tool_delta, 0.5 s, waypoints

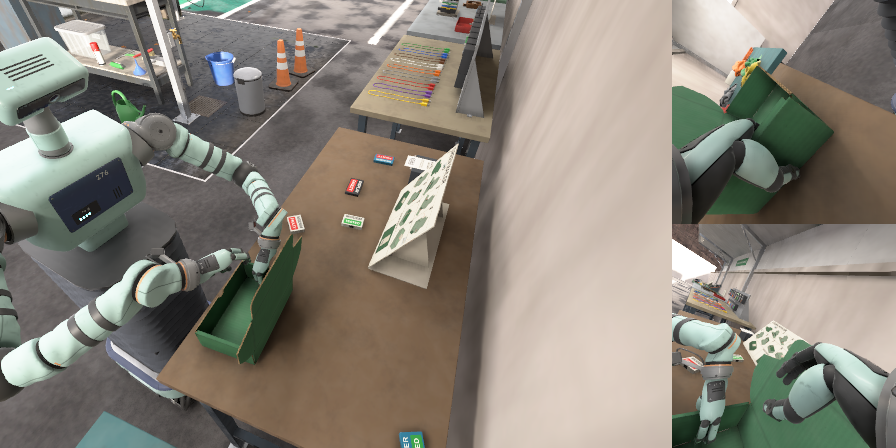R -213 661 497, 26 83 49, 84 -44 30, 31, tips 12 17 104, 18 61 105, 4 61 105. L -183 881 602, 8 100 -5, 29 2 96, 3, tips 13 -29 104, 18 -44 104, 4 -45 104. Base. Camera 1695, 3 72 69, 100 -4 0

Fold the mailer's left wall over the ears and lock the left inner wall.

R455540407481513550499t499500500i500500500m500499499 L499503510499500501497t505469483i499519489m500510495 B500500499
